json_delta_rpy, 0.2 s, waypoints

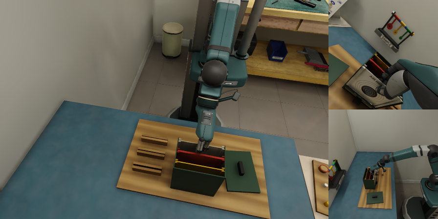R 662 -40 168, 4 -3 -100, 100 -6 4, 6, tips 15 35 124, 23 56 126, 6 56 124. Base. Camera 1033 -119 757, -64 -9 -76, -17 99 3

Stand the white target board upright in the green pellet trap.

{"arm": {"position": {"x": 0.0, "y": 0.0, "z": 0.3}, "rotation": {"roll": -0.1, "pitch": 0.0, "yaw": -0.1}, "grip": 0.07, "thumb": {"thumb_x": 0.0, "thumb_y": 0.6, "thumb_z": -0.5}, "index": {"index_x": 0.0, "index_y": 1.7, "index_z": -0.7}, "middle": {"middle_x": 0.0, "middle_y": 1.6, "middle_z": 0.0}}, "base": {"forward": 0.2, "left": 0.0, "turn_left": 0.0}}
